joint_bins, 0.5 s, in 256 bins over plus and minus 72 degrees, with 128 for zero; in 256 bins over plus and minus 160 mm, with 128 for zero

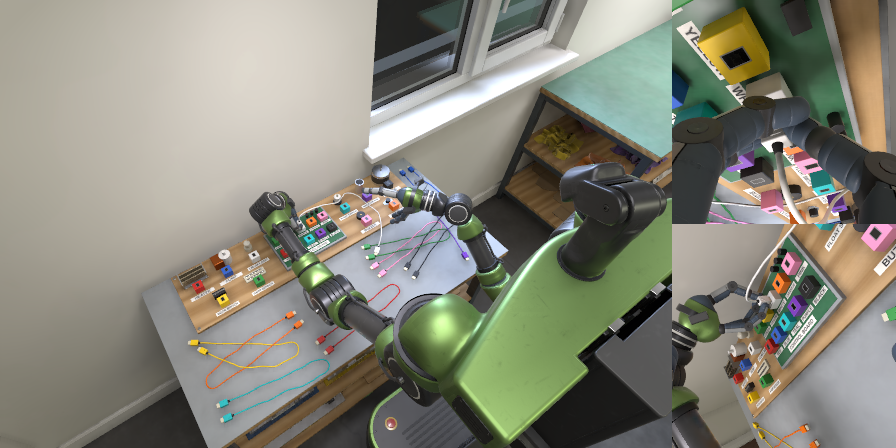R joints -7 -3 136 40 -49 143, 561 -70 1025, 69 37 -62, -44 -46 -77, 126, tips 0 -75 145, 12 74 146, -12 74 146. L joints 2 45 57 39 -68 153, 765 127 869, -5 -35 -93, 88 -46 13, 0, tips 0 7 144, 12 6 140, -12 -16 147. Torso joints 537. Base. Camera -44 486 1995, 51 -33 -79, -56 -83 -2

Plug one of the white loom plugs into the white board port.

128 128 128 128 128 128 255 128 128 128 128 128 128 128 128 128 131 128 124 138 130 124 0 128 128 128 128 128 128 128 128 128 128 128 128 128
